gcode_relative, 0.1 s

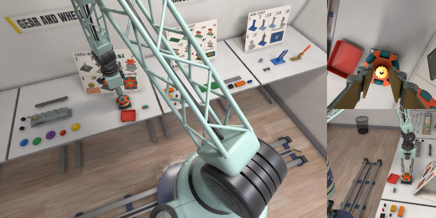R 679 272 92, 0 0 -100, 100 9 0, 40. Camera 43 189 919, 47 -16 -87, -32 -95 0

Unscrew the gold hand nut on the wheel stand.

G91 G1 X0.0 Y0.0 Z0.0 A0.2 B-0.1 C-7.7 S39.5
